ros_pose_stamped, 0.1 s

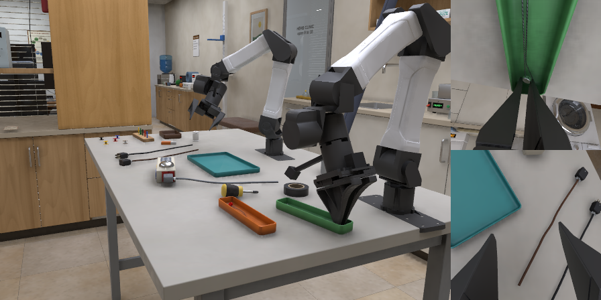R 320 -357 121, 56 38 -73, 83 -28 49, 75. L 254 351 22, -7 43 -90, -99 -13 2, 9. Camera 702 933 307, -34 -92 -21, -94 34 1
right_pose: {position: {x: 0.3199, y: -0.3566, z: 0.1215}, orientation: {x: 0.714, y: 0.598, z: 0.363, w: 0.039}}
right_gripper: {position: 0.0750}
left_pose: {position: {x: 0.2541, y: 0.3511, z: 0.0215}, orientation: {x: -0.731, y: 0.645, z: 0.172, w: 0.141}}
left_gripper: {position: 0.0094}

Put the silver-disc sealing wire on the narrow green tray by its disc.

right_pose: {position: {x: 0.3199, y: -0.3565, z: 0.1215}, orientation: {x: 0.714, y: 0.598, z: 0.362, w: 0.039}}
left_pose: {position: {x: 0.2536, y: 0.3511, z: 0.0193}, orientation: {x: -0.731, y: 0.645, z: 0.172, w: 0.141}}
left_gripper: {position: 0.0069}
